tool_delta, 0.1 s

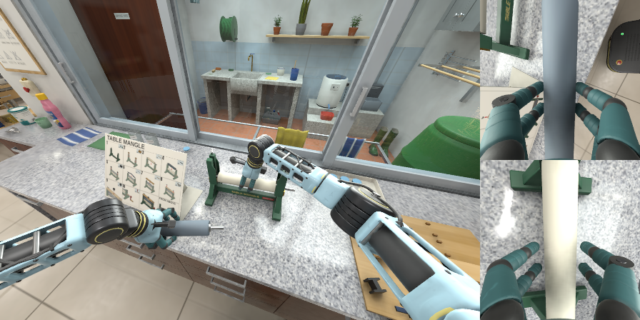R 29 519 469, -18 96 20, 23 -16 96, 58, tips 19 -37 131, 19 37 131, -19 37 131, -19 -37 131. L -228 508 253, 21 90 38, 1 38 -92, 41, tips 18 28 131, 19 -29 131, -19 -29 131, -19 28 131. Base. Camera 630, 0 65 76, 100 0 0

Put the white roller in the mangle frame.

R501500491499500499504t500498500i500502500m500502500r500498500 L501500497500500500484t500482495i502529490m502528490r502472489 B500500500
